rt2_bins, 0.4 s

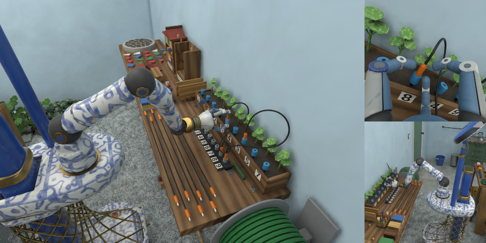R 735 2 140, 100 0 0, 0 -100 0, 35, tips 0 -28 133, 20 12 133, -21 14 132. Base. Camera 278 -726 750, 24 76 -61, 95 -32 -3

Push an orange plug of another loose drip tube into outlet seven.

0 85 128 166 128 128 128 197 128 129 128 128 128 128 130 126 129 128 128 128
